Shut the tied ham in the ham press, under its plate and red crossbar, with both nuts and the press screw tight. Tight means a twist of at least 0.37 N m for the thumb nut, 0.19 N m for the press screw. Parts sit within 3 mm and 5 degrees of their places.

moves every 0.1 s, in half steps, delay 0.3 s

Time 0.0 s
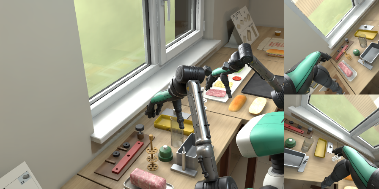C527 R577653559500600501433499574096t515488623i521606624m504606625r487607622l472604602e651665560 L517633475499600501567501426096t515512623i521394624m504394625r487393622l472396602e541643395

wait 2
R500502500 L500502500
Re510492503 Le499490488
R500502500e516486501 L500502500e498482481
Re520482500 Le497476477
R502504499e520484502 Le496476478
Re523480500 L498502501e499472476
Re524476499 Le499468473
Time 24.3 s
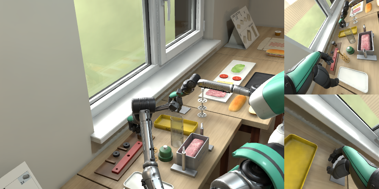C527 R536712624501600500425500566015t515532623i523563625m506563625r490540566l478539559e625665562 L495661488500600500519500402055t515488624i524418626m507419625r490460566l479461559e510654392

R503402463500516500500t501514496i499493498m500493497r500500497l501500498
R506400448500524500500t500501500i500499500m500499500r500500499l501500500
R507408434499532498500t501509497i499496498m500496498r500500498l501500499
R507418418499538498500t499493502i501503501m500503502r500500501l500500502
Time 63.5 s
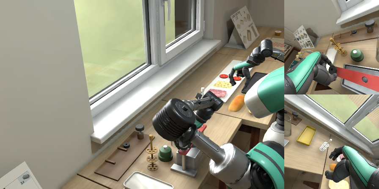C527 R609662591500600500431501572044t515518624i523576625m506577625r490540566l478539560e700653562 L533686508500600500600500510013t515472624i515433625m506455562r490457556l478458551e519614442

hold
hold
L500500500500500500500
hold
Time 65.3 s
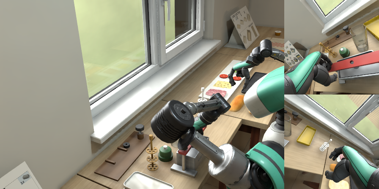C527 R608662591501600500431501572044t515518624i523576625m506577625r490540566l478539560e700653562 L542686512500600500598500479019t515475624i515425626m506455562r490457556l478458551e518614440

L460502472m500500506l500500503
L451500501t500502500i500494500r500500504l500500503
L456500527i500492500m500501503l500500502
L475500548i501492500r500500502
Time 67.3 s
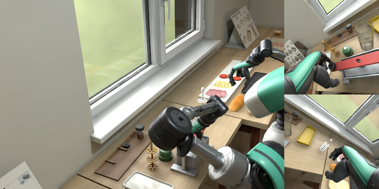C527 R608662591501600500431501572044t515518624i523576625m506577625r490540566l478539560e700653562 L538686508500600499598500479040t515490625i513413625m506457574r490460566l479461560e516616436

L511500447i499507500
L478500446i497506500
L456498463
L446500494i497496500
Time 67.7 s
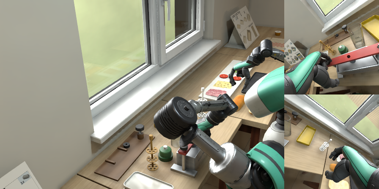C527 R609662591501600499431501572044t515518624i523576625m506577625r490540566l478539560e700653562 L547686509500600500598500478042t515490625i519411625m506457574r490460566l479461560e520613440

L452502525i498493500
L475502548i498492500
L503500555i500492500e514488547
L532500541i502497500
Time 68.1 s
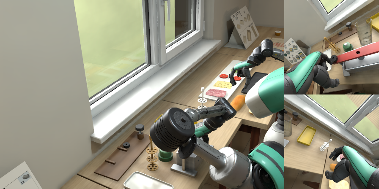C527 R609661590500600500431500572044t515518624i523576625m506577625r490540566l478539560e700653562 L541685501500600500598500479036t515490625i515423625m506457574r490460566l479461560e516616431

L549498516
L545498484i502503500
L532498462i501506500
L507500448i499507500
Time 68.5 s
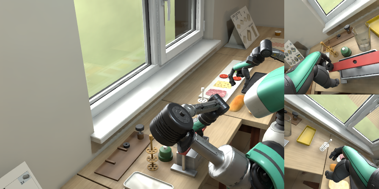C527 R608662591501600500431501572044t515518624i523576625m506577625r490540566l478539560e700653562 L540686510500600499598500479041t515490625i513412625m506457574r490460566l479461560e517615438

L480502445i498507500
L455500466i497500500
L442500495i497496500e482518461
L437502529i497493501e488516487
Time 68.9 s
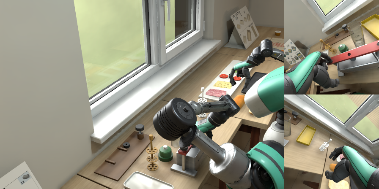C527 R609662591500600499431501572044t515518624i523576625m506577625r490540566l478539560e700653562 L547686506500600500598500478038t515490625i518418625m506457574r490460566l479461560e519613438

L442504550i498490501e491512509
L464504539i500493500
L486500515i501498500
Li502501500
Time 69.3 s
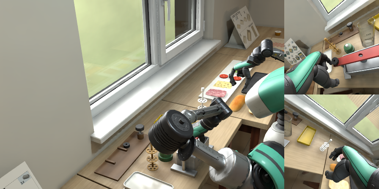C527 R609661590500600500431500572044t515518624i523576625m506577625r490540566l478539560e700653562 L539685502500600500598500479035t515490625i514423625m506457574r490460566l479461560e515617430

hold
hold
hold
hold
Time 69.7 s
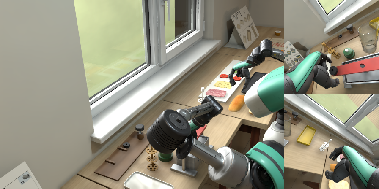C527 R609662591500600500431501572044t515518624i523576625m506577625r490540566l478539560e700653562 L532686508500600499598500479040t515490625i514414626m506457574r490460566l479461560e514618432

L504500502
L529498513
L556496523
L565498515
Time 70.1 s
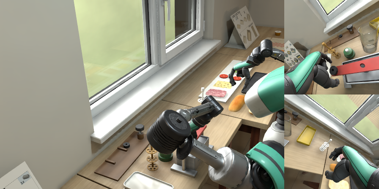C527 R609662591501600500431501572044t515518624i523576625m506577625r490540566l478539560e700653562 L532686508500600499598500479039t515490625i515416626m506457574r490460566l479461560e514618432

L557500493
L538500470e513486498
L519498454
L494498450i498501499
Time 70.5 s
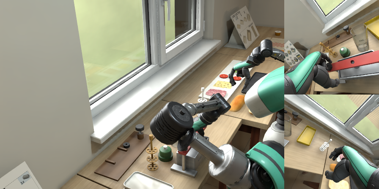C527 R609662591501600500431501572044t515518624i523576625m506577625r490540566l478539560e700653562 L541686511499600500598500479039t515490625i515415626m506457574r490460566l479461560e517615440

L474498457
L456500477i497496499
L451502501i498493500
L460502527i499494500
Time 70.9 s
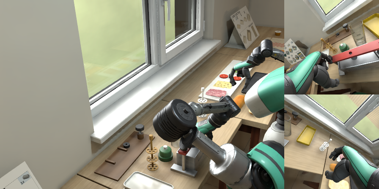C527 R609662591500600499431501572044t515518624i523576625m506577625r490540566l478539560e700653562 L547686506500600500598500479038t515490625i517419626m506457574r490460566l479461560e518614437

L477500544i500494500
L504500546i501497500
L527498537i501500500e521482549
L542498517i501502501
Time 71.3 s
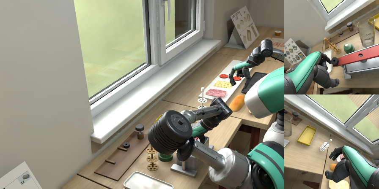C527 R609661590501600500431501572044t515518624i523576625m506577625r490540566l478539560e700653562 L538686503500600500598500479039t515490625i513415625m506457574r490460566l479461560e515617431

L544498495i501504501
L537500473i501507501
L520500456i500510500
L497500448i498509500
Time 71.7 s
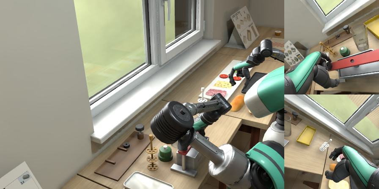C527 R609662591501600500431501572044t515518624i523576625m506577625r490540566l478539560e700653562 L542686511500600499598500479042t515490625i514409625m506457574r490460566l479461560e518615440

L473500453i496503499
L458500476
L452502502i498496500
L464500529i500496500e496506501
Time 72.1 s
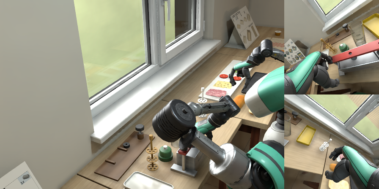C527 R609662591500600499431501572044t515518624i523576625m506577625r490540566l478539560e700653562 L547686505499600500598500478037t515490625i517420625m506457574r490460566l479461560e518614437

L480500544i501492501e505496524
L505500548i502494500
L527500540
L541498519
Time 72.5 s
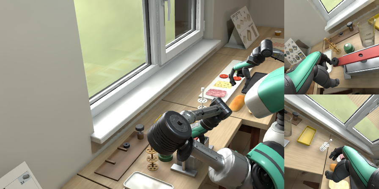C527 R609661590501600500431500572044t515518624i523576625m506577625r490540566l478539560e700653562 L538686503500600499598500479037t515490625i513420625m506457574r490460566l479461560e515617431

L546498496
L537498473i501503501
L520500456i500506501
L496500451i499507501
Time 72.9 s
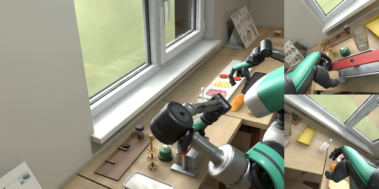C527 R609662591501600500431501572044t515518624i523576625m506577625r490540566l478539560e700653562 L541686511500600499598500479041t515490625i515412625m506457574r490460566l479461560e517615440

L473500453i497503500e487508448
L452500471i497498499
L440502492i497494499
L443504527i497493499
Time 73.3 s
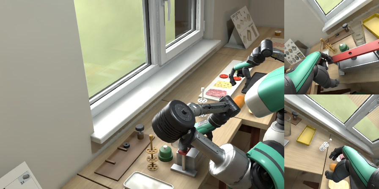C527 R609662591500600499431501572044t515518624i523576625m506577625r490540566l478539560e700653562 L547686505500600500598500478037t515490625i518419626m506457574r490460566l479461560e517615437

L453506551i499496500
L473506542
Li501500500
hold
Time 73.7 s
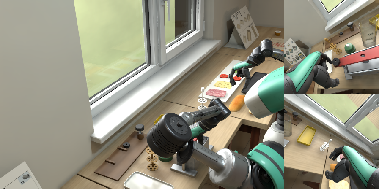C527 R609662590501600500431501572044t515518624i523576625m506577625r490540566l478539560e700653562 L536686503500600500598500479038t515490625i514417625m506457574r490460566l479461560e514618429

L500498497
hold
hold
hold
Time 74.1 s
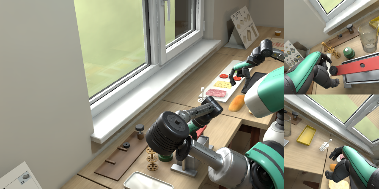C527 R609662591500600500431501572044t515518624i523576625m506577625r490540566l478539560e700653562 L532687508500600499598500479039t515490625i515416625m506457574r490460566l479461560e513619432

hold
L500498500t500496500i500506501
Lt500490500i500512501
L501498502t500490500i500512500
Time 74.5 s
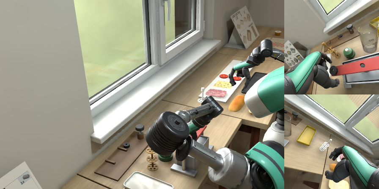C527 R609662591501600500431501572044t515518624i523576625m506577625r490540566l478539560e700653562 L532687508500600500598500479039t515490625i515416625m506457574r490460566l479461560e513619432

L502498499500502500500t500490500i500512500
Lt500490500i501513500
L500500500500504500500t500490500i501512500
L500500500500512500500t500489499i500505499
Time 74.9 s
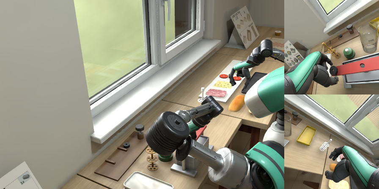C527 R609662591501600500431501572044t515518624i523576625m506577625r490540566l478539560e700653562 L532686508500600500598500479025t515482625i515427626m506457574r490460566l479461560e513619432

L500500500500526500500t501491497i502513496e493508473
L500500500499556498500t503470488i506533485m500500497r500500498l500499498
L501500502500586497500t506454475i511548470r500500497l501500497e476550413
L501500502502602499500t507449470i512551464m500500497l501499497
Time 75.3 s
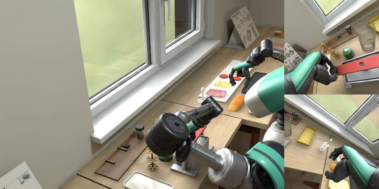C527 R609662591500600500431501572044t515518624i523576625m506577625r490540566l478539560e700653562 L532686508500600499596500473014t515474625i515434626m506457574r490460566l479461560e513620431

L503498500502606499500t507449470i513551464m500500497r500500497l501499497
L502498503502606499500m500500497r500500497
L501498504502604499500t506453472i513554463m500500497l500500498e498560440
L502498506500602497500m500500497r500500497l500500498
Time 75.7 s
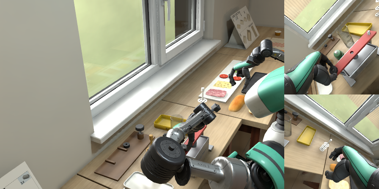C527 R609661590500600500431501572044t515518624i523576625m506577625r490540566l478539560e700653562 L533687508500600499564500423011t516471624i515434625m507456571r490460563l479460557e509629416

L502498506500602497500
L502498506500602497500m500500497r500499497l500499498
L505496506500602497500e487502534
L505496506500592497500i513554464m500500497r500499498l500499498
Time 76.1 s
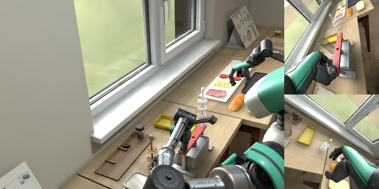C527 R609662590501600500431501572044t515518624i523576625m506577625r490540566l478539560e700653562 L532687508499600499497499400011t515470623i515433625m507456567r490460560l479460554e508641403

L506496505500580497500
L506496505500572497500
L508496504499570498500m500499499r499499499
L508496504499568498500e492492560
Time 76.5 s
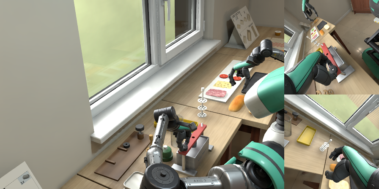C527 R608661590501600500431500572044t515518624i523576625m506577625r490540566l478539560e700653562 L532687508499600500440500420011t516471623i515433625m507456565r490459558l478459552e506644408

L508496504499568498500e494490564
L510496503499568498500e495494565
L508496501497570500500e498496568
L508496501497570500500
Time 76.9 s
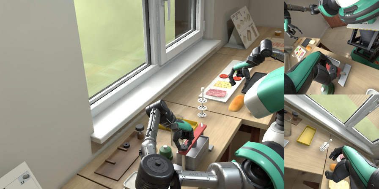C527 R608662590501600500431501572044t515518624i523576625m506577625r490540566l478539560e700653562 L532687508499600501407500463011t517470623i515433625m507455563r490458556l478458551e503644418

L508496501497570500500
L509494499497568500500t503453472r500499499e507494564
L509494499497568500500e511488563
L508494497497570500500e512492558
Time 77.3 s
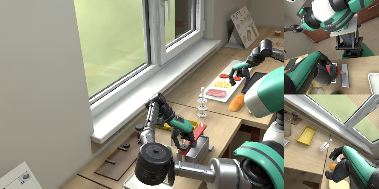C527 R608662591501600500431501572044t515518624i523576625m506577625r490540566l478539560e700653562 L532687508500600501400500510011t518470623i515433625m507455563r490458556l478458551e503643431

L508494497497570500500e514494557
L508496497498570501500t501454473i513555463
L505494496498568501500
L505494494497554500500e512494533
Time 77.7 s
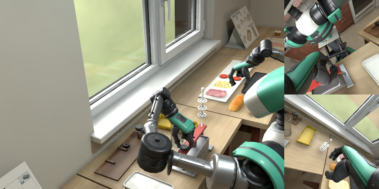C527 R609662591501600500431501572044t515518624i523576625m506577625r490540566l478539560e700653562 L532687509501600501416500554011t519470623i515433625m507455563r490457556l478458551e504643442

L504496495497538500500t496455473i512556462e511482519
L502494493498528501500
L501494492497526502500e509482513
L501496492497526502500e513476511
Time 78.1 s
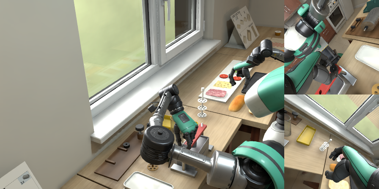C527 R609662591501600500431501572044t515518624i523576625m506577625r490540566l478539560e700653562 L533687509501600501444500583010t523469623i515432625m507455563r490457556l478458551e506642451

L501496492498526501500t493456473i512557461e513470508
L500498497500496500500e496506498
R499494496
hold
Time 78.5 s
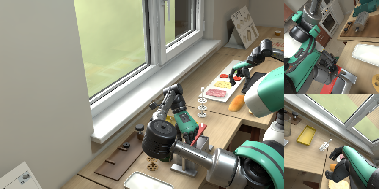C527 R609662591500600500431501572044t515518624i523576625m506577625r490540566l478539560e700653562 L533687509501600501457500590010t523468623i515432625m507455563r490457556l478458551e508638453

Lt494457474i512558460
hold
L504498495498506501500t493458474
L504498495498516501500e506488505
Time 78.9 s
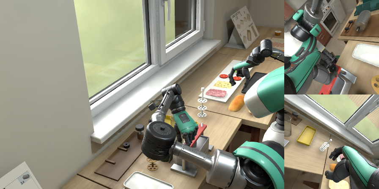C527 R608661590501600500431501572044t515518624i523576625m506577625r490540566l478539560e700653562 L533687509502600502454499589009t521467623i514430625m507455563r490457556l478458551e508639453

L504496495498528501500e514474512
L503496493498536501500i511559459e517468513
L503498493498536501500e517468510
L502498499500492500500e497506500
